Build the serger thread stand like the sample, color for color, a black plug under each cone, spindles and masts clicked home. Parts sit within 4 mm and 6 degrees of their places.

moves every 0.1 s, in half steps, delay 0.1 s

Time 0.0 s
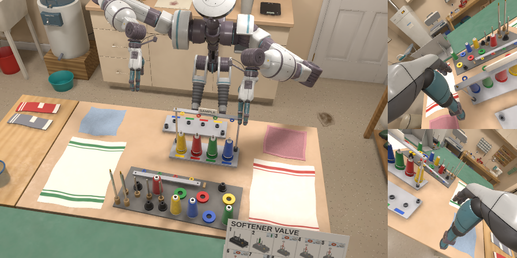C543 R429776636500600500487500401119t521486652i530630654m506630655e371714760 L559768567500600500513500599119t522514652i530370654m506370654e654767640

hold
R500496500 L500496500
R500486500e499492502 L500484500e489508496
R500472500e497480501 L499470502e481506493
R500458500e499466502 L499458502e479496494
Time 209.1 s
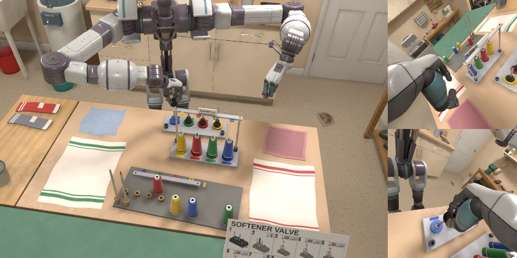C543 R476795617501600500576500565015t521539653i534575654m509575655e347725586 L591755582500600500555500583014t524467634i526418636m508445593e636717710

R500516500
R500536500e505514498
R500568500e508532497
R502590501e510546497
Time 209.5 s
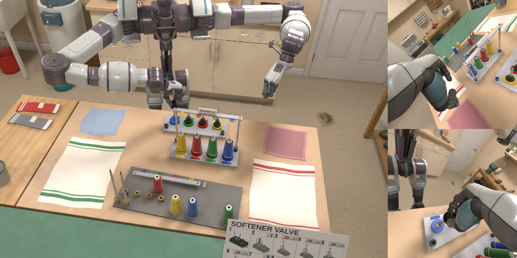C543 R476802617501600499576500565015t521539653i534575654m509575655e348728586 L591755582500600500555500583014t524467634i526418636m508445593e636717710

R502602501e511556500
R500592500e510550502
R498570499e506536502
R500544500
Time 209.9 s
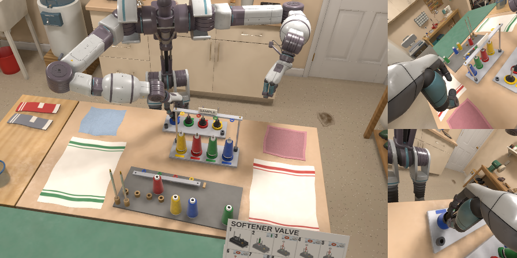C543 R476819617500600500576500566015t521539653i534574654m509575655e350736586 L591755581500600500555500583014t524467634i526418636m508445593e636717710

R501518498
R500506500
hold
hold
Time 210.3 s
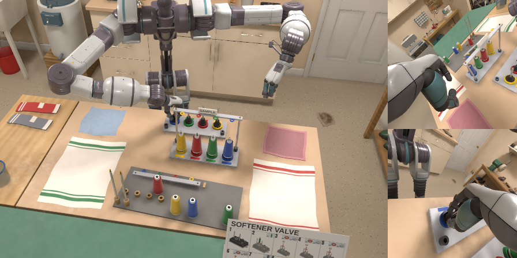C543 R476823617501600499576500565015t521539653i534574654m509575655e350739586 L591755582500600500555500583014t524467634i526418636m508445593e636717710

Rt501507498i499497499m500496498
Rt501500500i500500501m500499500
Rt500499500i500501500m500501500
hold
Rt499500500i500501499m500501500
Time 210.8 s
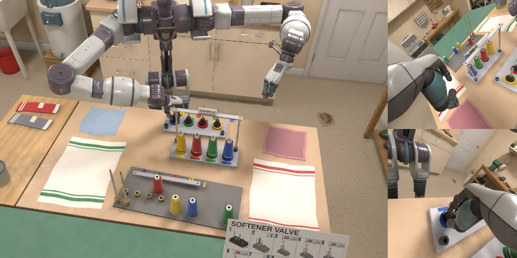C543 R476823617501600499576500565018t522537653i534576655m509576655e350739586 L591755582500600500555500583014t524467634i526418636m508445593e636717710

Rt500499500i500501500m500501500
Rt500495500i500505500m500506500
Rt500491499i500508500m500511499
Rt500490500i500511500m500512499
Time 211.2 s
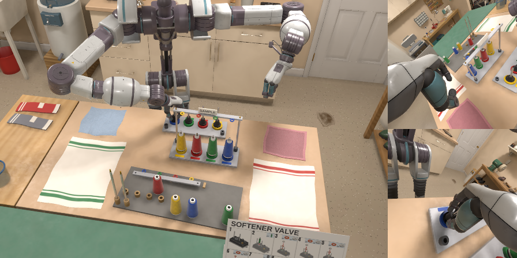C543 R476823617501600499576500565025t521534653i534579654m509580655e350739586 L591755582500600500555500583014t524467634i526418636m508445593e636717710

Rt500490500i500512500m500511499
Rt500492500i500510500m500508500
Rt500495500
Rt500498500
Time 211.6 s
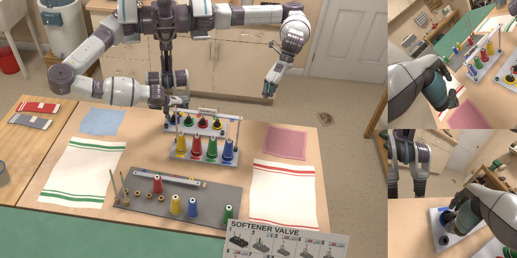C543 R476823617501600499576500565048t521524653i534591654m509592654e350739586 L591755582500600500555500583014t524467634i526418636m508445593e636717710

hold
R500490500
R500476500
R500456500
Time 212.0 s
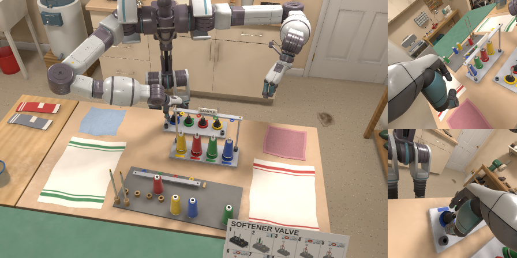C543 R476821617501600499576500566052t521522653i534594654m509594655e350738586 L591755582500600500555500583014t524467634i526418636m508445593e636717710

R500438500
R500418500e493452497
R500402500e493440497
R499390497e491436501
